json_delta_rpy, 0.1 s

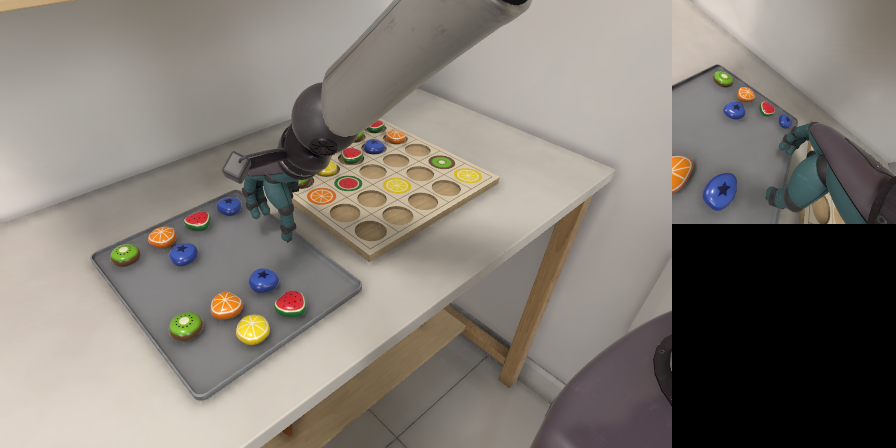R 576 207 815, 1 0 -100, 99 11 1, 56, tips 15 11 124, 24 83 125, 7 82 125, -10 40 66, -21 39 59. Camera 53 424 1256, 66 -41 -62, -53 -85 0

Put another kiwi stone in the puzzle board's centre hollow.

{"arm": {"position": {"x": -9.4, "y": 21.3, "z": 0.2}, "rotation": {"roll": -0.3, "pitch": 0.0, "yaw": 2.5}}}
